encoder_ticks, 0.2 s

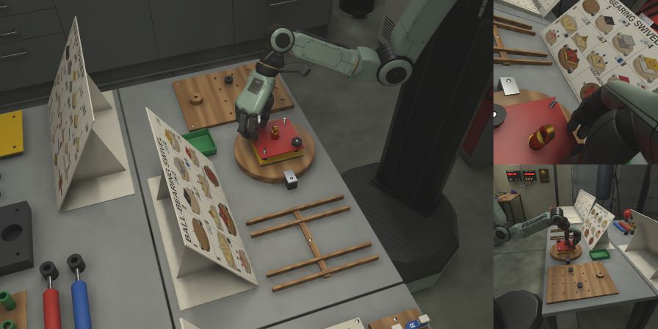R joints 45 11 104 28 -89 -44, 510 -280 76, 0 0 -100, 100 9 0, 35, tips 17 27 149, 31 81 150, 8 81 150, -13 48 80. Torso joints 710. Base. Camera 1274 384 1071, -48 -45 -75, -67 75 -2
2561,2168,3228,2361,1040,1542,35,17,27,149,31,81,150,8,81,150,-13,48,80,710,0,0,2048

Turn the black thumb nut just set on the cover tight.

2591,2147,3253,2376,1024,1522,31,21,32,149,31,81,150,8,81,150,-13,48,80,710,0,0,2048
